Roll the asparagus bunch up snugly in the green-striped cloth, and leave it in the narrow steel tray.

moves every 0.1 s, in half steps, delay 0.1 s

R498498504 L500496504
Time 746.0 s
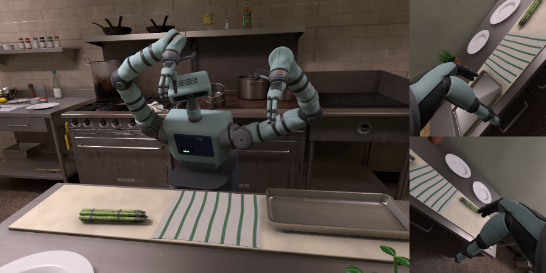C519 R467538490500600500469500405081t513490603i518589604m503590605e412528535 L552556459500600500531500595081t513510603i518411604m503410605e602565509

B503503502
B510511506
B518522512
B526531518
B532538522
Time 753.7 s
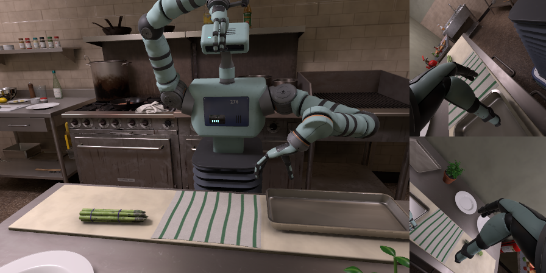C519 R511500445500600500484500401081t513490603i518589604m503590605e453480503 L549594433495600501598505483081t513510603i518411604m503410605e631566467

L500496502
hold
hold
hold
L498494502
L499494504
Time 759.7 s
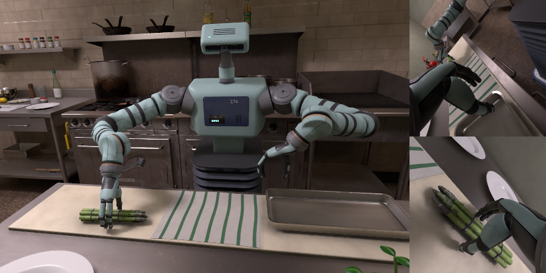C519 R431611411500600500491500400061t513503605i518576606m503577605e400570501 L549594433495600501598505483047t513491605i518432606m504432605e631566467

Rt500502500i500499500m500498500 Lt500497500i500502500m500502500
Rt500503500i500498500m500498500 Lt500494500i500505500m500504500
Rt500508500i500494500m500495500 Lt500502500i500501500m500501500
Rt500505500i500495500 Lm500501500
Rt500509500i500491500m500490500 Li500499500
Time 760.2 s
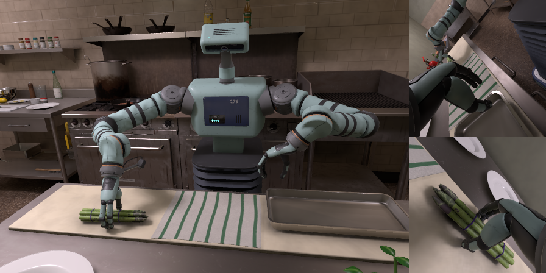C519 R431612411500600500491500400047t513511605i518570606m504572605e400571501 L549594433495600501598505483038t513485604i518436605m504434605e631566467

Rt500510500i500488500m500488500 Lt500501500
Ri500488500m500488500
Rt500502499i500499499m500501499
Rt501508497i500497498m500502499
Rt501516495i500492497m500500498
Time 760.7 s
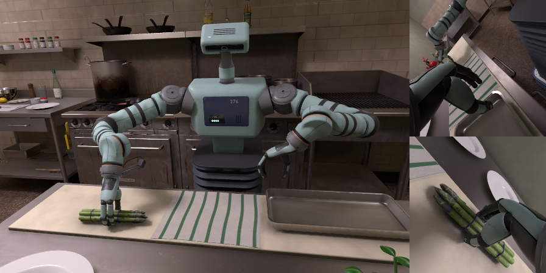C519 R431612411500600500491500400031t513518605i518561606m504562605e400571501 L549594433495600501598505483040t513487604i518435605m504434605e631566467

Rm500497499
Rt501515496i499486497m500493499
Rm500493499
Rt502514496i499486497m500493499
Rt502516496
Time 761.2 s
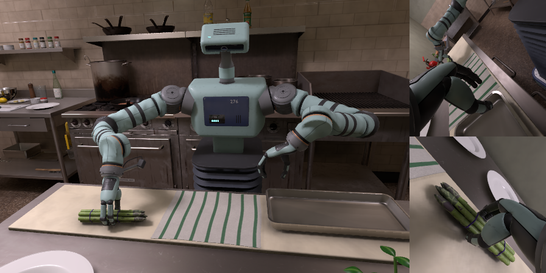C519 R431612411500600500491500400025t513523603i517559605m503560604e400571501 L549594433495600501598505483040t513487604i518435605m504434605e631566467

hold
hold
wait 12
R502490502
R503466504
R509440504
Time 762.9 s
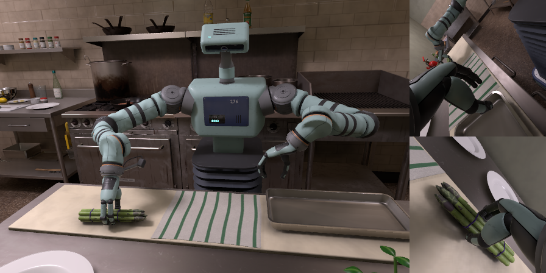C519 R431611411500600500491500400024t513523604i517559605m503560605e400571501 L549594433495600501598505483040t513487604i518435605m504434605e631566467

R534430508500502500500
R563434512
R586460514500504500500
R599486515t501516496m500494498
R601498517500504500500
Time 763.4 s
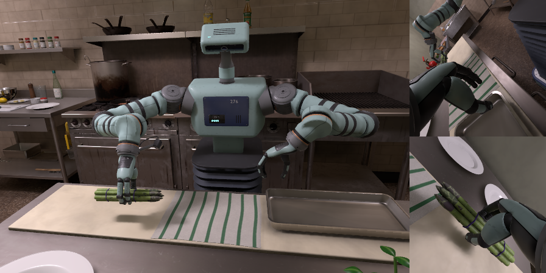C519 R444597413500600500488500401024t513523604i517559605m503560605e402564496 L549593433495600501598505483040t513487604i518435605m504434605e631566467

R601500517500504500500
R601498517500502500500 L501496504
R603498518500502500500
R603500518500504500500
R601504515
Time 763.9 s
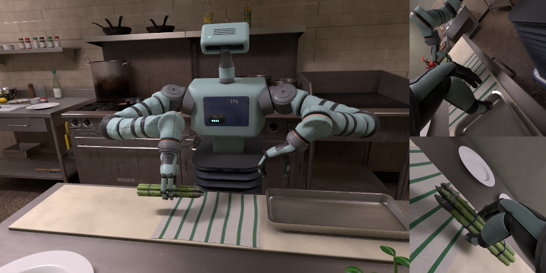C519 R475598419499600500485500401024t513522604i517559605m503560605e414565483 L549593433495600501598505483040t513487604i518435605m504434605e631566467

R600512509500502498500
R593520504
R573524500
R553522498500500500500
R526512499
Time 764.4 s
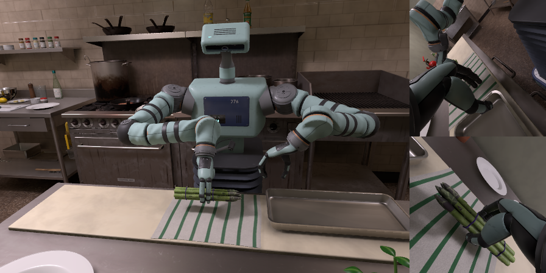C519 R498603420500600500483500401024t513522604i517559605m503560605e432567471 L549594433495600501598505483040t513487604i518435605m504434605e631566467

hold
hold
hold
hold
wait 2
R496496503
